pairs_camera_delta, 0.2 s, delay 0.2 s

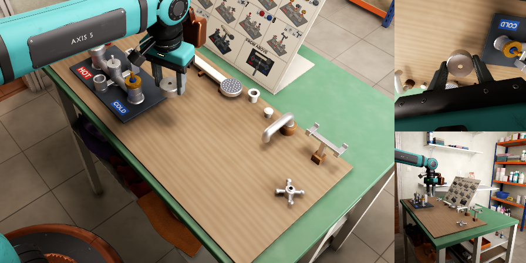R -64 -109 909, 0 63 77, -88 -37 30, 49. Camera 790, 1 -63 -78

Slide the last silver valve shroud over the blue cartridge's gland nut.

position x=-85 y=-56 z=+41 rotation rx=+0.3 ry=-0.3 rz=+0.3 grip=-10
